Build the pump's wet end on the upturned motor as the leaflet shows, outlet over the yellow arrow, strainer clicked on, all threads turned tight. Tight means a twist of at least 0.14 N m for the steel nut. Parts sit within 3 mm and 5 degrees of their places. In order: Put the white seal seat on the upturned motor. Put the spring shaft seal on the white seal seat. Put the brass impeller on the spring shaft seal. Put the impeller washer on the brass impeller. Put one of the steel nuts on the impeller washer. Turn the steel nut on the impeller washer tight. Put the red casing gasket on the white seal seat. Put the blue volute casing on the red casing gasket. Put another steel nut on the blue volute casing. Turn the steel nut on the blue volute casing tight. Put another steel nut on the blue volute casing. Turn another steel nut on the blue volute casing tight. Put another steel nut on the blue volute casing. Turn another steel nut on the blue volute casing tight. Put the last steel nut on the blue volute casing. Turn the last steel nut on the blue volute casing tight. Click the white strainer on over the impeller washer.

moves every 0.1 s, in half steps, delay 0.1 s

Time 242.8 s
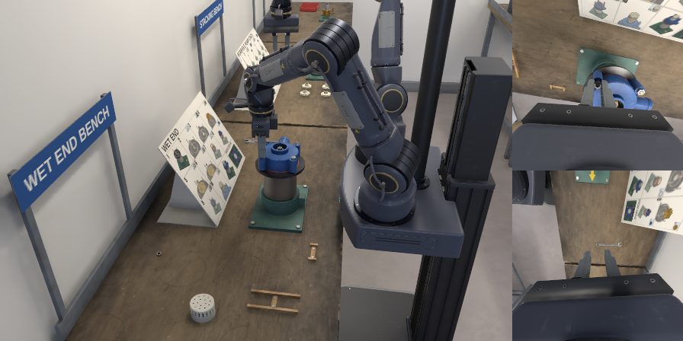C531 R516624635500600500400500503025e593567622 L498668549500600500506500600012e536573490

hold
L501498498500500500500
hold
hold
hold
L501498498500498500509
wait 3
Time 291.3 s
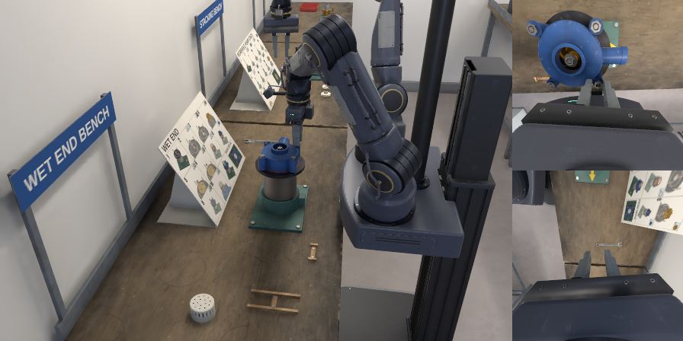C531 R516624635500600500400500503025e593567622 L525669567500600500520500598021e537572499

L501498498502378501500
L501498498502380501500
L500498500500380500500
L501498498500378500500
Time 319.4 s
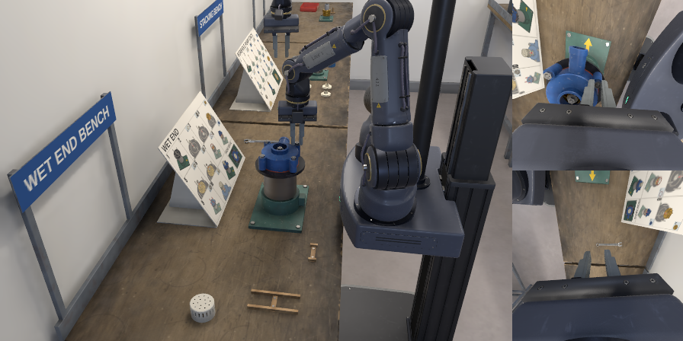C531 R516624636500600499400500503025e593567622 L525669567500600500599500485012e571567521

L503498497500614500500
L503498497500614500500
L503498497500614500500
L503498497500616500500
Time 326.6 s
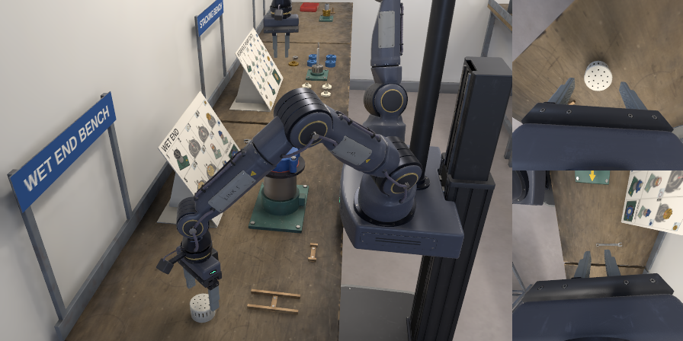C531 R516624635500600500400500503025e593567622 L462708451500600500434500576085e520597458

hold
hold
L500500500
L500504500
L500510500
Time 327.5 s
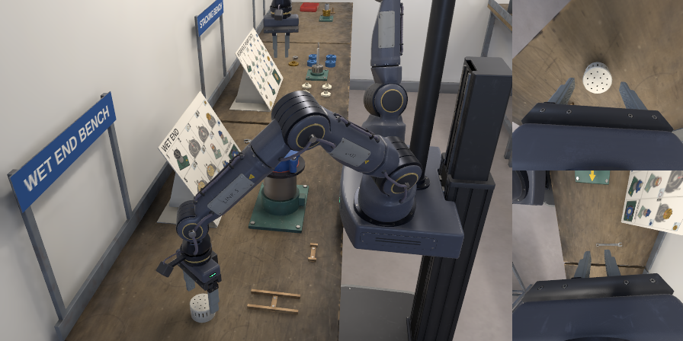C531 R516624635500600500400500503025e593567622 L461711451500600500434500575085e518598458

L500510500
L500510500
L501510498
L503510500
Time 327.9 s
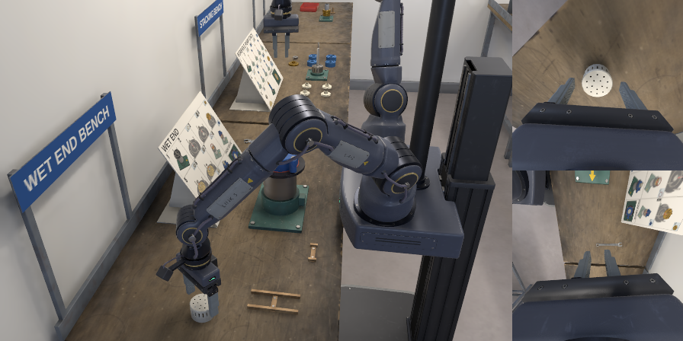C531 R516624635500600500400500503025e593567622 L461714451500600500434500575085e517600457

L502510501
L502510501
L501510498
L501510498
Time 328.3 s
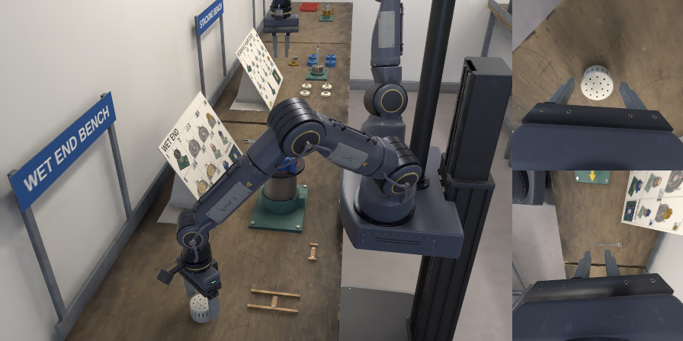C531 R516624635500600500400500503025e593567622 L461716451500600500434500575085e516601457

L502510501
L502508501
hold
hold
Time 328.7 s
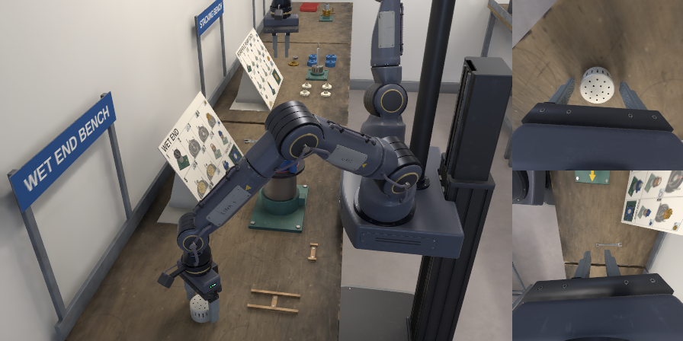C531 R516624635500600500400500503025e593567622 L461718451500600500434500576085e515603457

hold
L502498501500500500467
hold
hold
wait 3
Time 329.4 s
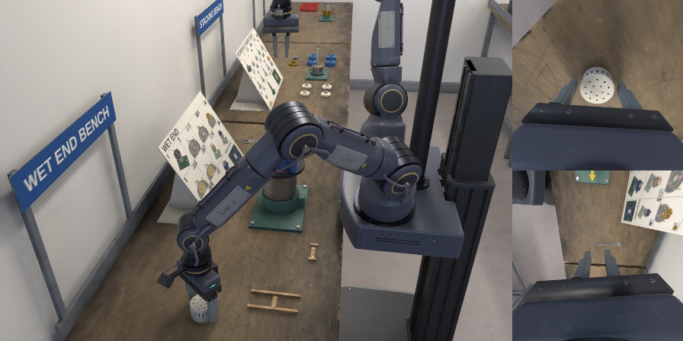C531 R516624635500600500400500503025e593567622 L461718451500600500434500576068e515603457

hold
hold
L502490501
L505468507500500500493
L509440518500500500504
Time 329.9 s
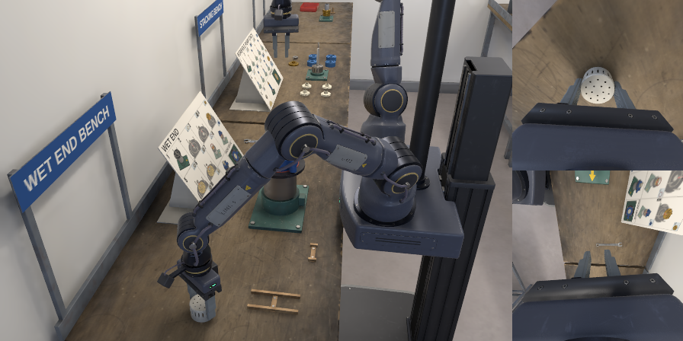C531 R516624635500600500400500503025e593567622 L461718451500600500434500575058e515603457

L521418541
L531408559
L539410576
L544412585500502500500
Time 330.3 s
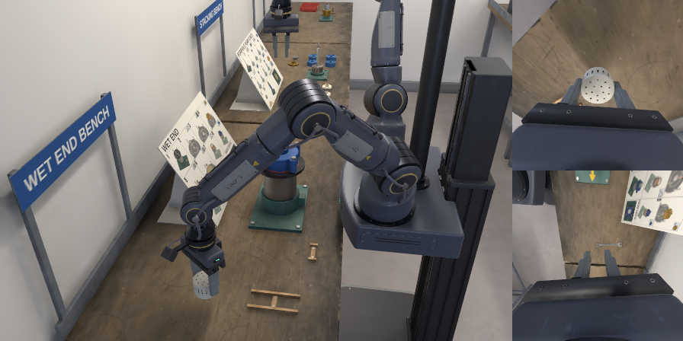C531 R516624635500600500400500503025e593567622 L464703459500600500434500575057e523591461

L544420588
L544426591
L546430595
L549430598501502498500
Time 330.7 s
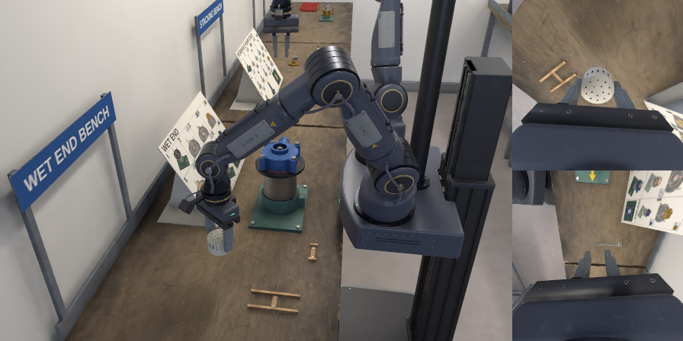C531 R516624635500600500400500503025e593567622 L473686477499600500435500576057e535579467

L551434599
L551438602
L548444602
L550446606
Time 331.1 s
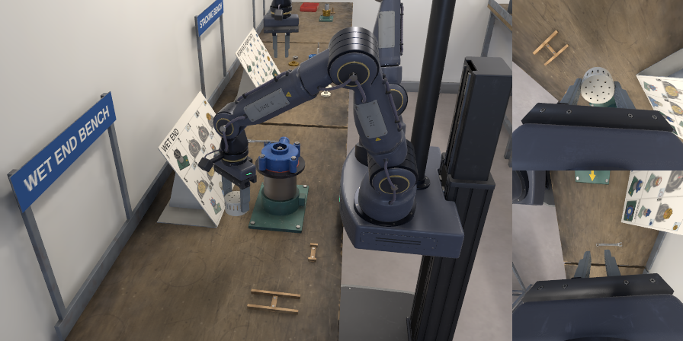C531 R516624635500600500400500503025e593567622 L483672498499600500436500577057e545572472

L553452606500502500500
L554458607
L554464607
L553470611501502498500
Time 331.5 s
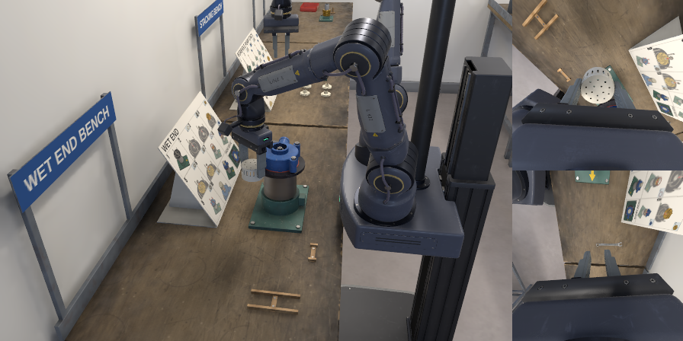C531 R516624635500600500400500503025e593567622 L493662520499600500436500577057e549569476

L553480611e485496547
L553488609
L551500599
L544508582
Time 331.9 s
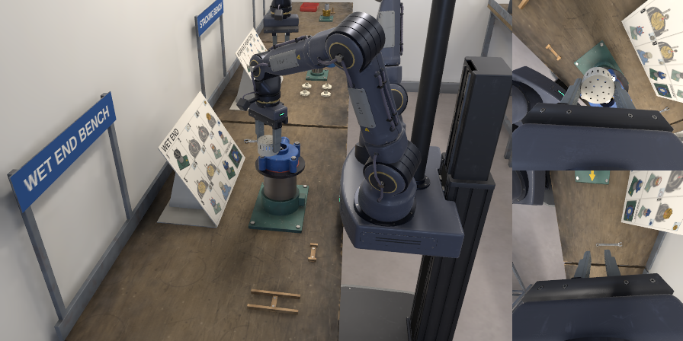C531 R516624635500600500400500503025e593567622 L504657544500600500437500578057e546569485

L530512561
L519510539
L510504516
L505500504500502500500
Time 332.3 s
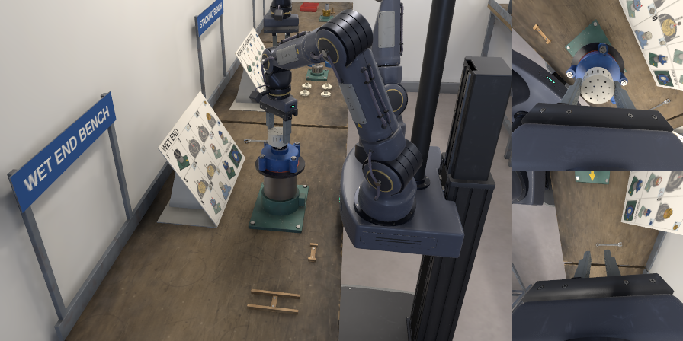C531 R516624635500600500400500503025e593567622 L511659558500600500437500578057e542570493

hold
hold
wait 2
L502500494
hold
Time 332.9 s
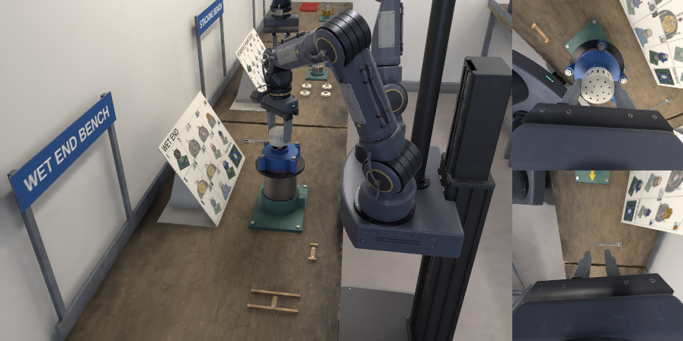C531 R516624635500600500400500503025e593567622 L511660558500600500438500578057e542570494

hold
hold
L503512497
L503526497
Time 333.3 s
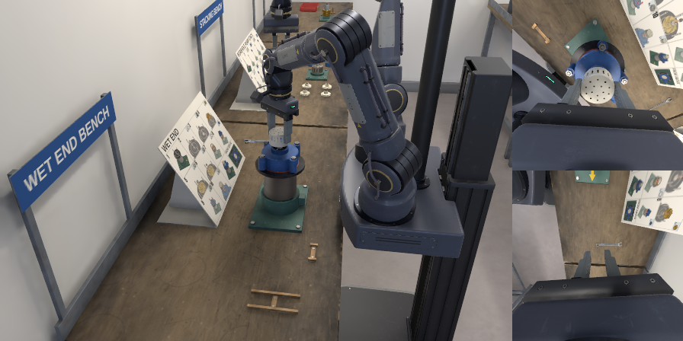C531 R516624635500600500400500503025e593567622 L511660558500600500438500578057e542570493

L503530497
L501526498
L503522497
L503516497
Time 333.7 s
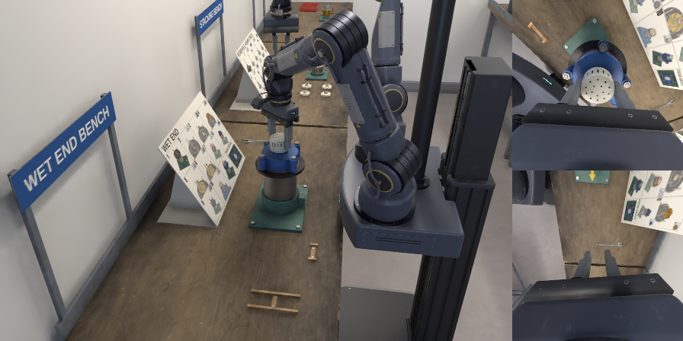C531 R516624635500600499400500503025e593567622 L512665558500600500438500578057e540570495

L500512497
L500518497
L500522497
L501526496
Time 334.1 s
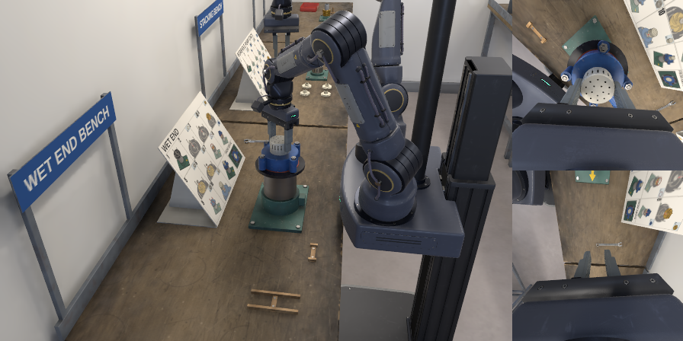C531 R516624635500600500400500503025e593567622 L512667558500600500438500578057e540571495

L501526496
hold
L501524496
hold
L501522496
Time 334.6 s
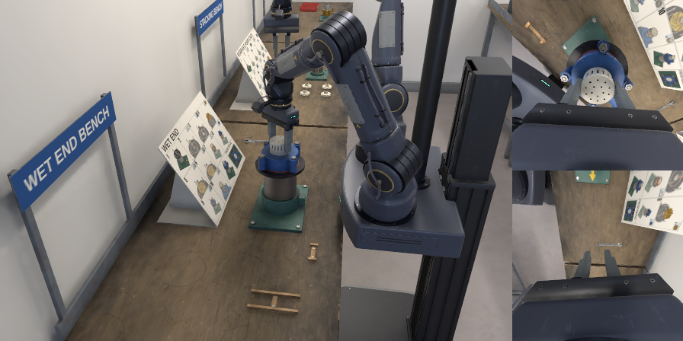C531 R516624635500600500400500503025e593567622 L512667558500600500438500578057e540571496

L501516496
L501510496
L501502496
L501496496
hold
L501494496
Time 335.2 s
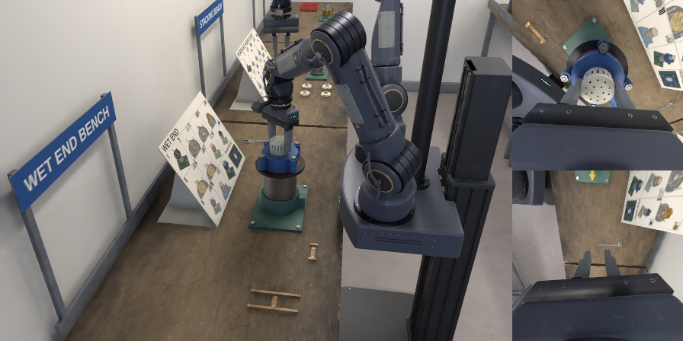C531 R516624635500600499400500503025e593567622 L512667558500600500438500578057e540571495

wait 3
L501496496500498500517
L501498496
hold
L501496496
L501478496
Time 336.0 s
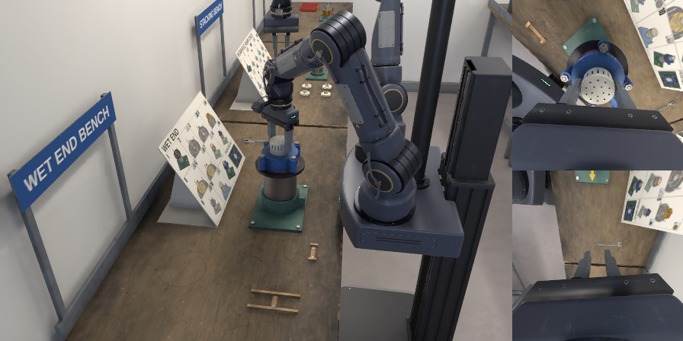C531 R516624635500600499400500503025e593567622 L512667558500600500437500578068e540571495

L501456498
L503440500
L507432495
L517428486
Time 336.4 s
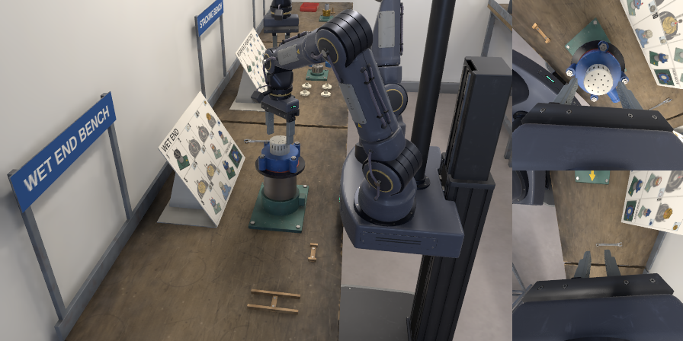C531 R516624635500600500400500503025e593567622 L512658558500600500437500578074e543569493

L527430473
L538442464
L543458457
L538470464
